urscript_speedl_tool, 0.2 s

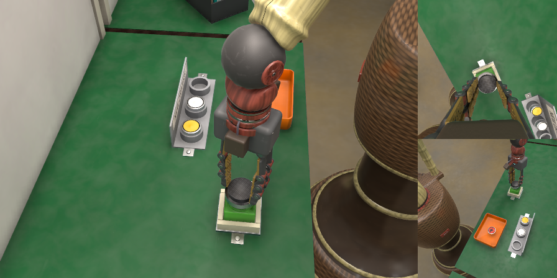R 50 630 444, -1 100 0, -89 -1 46, 47. Camera 738, -1 76 65, 100 1 0

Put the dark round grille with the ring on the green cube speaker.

speedl(in_tool([0.002, 0.001, 0.005, 0.00, 0.00, 0.00]), a=5)
rq_move(175)
